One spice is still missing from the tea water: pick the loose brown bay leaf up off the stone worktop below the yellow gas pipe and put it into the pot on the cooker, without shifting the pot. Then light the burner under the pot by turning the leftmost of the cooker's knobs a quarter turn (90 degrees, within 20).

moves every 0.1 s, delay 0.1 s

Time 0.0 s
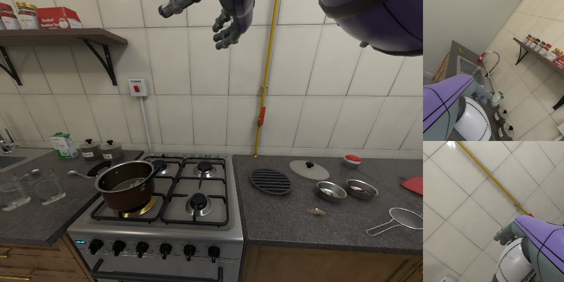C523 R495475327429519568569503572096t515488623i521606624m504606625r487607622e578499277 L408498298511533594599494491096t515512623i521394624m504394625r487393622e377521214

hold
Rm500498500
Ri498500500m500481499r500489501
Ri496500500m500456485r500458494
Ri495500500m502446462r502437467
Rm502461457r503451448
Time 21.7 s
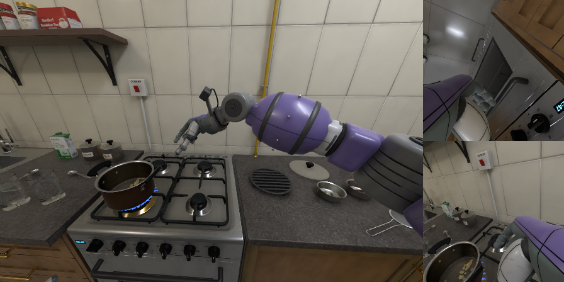C523 R476546348432571480471500596047t515504624i515589626m506543574r490540566e573530289 L408620291560491579484401501070t515496624i521411626m504411625r487410622e425607197

hold
hold
hold
hold
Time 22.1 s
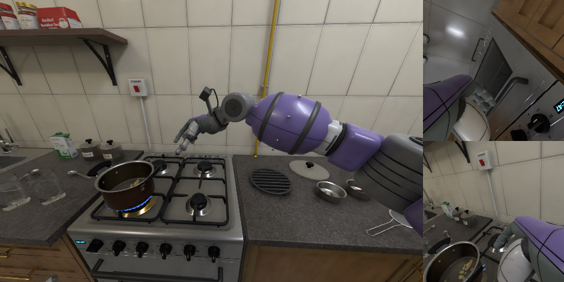C523 R476546348432571480471500596047t515504624i515589626m506543574r490540566e573530289 L408620291560491579484401501070t515496624i521411626m504411625r487410622e425607197

hold
hold
hold
hold
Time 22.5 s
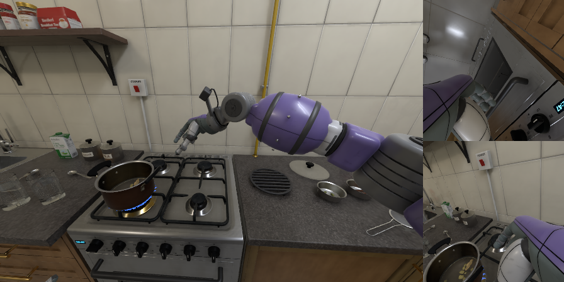C523 R476546348432571480471500596047t515504624i515589626m506543574r490540566e573530289 L408620291560491579484401501070t515496624i521411626m504411625r487410622e425607197

done
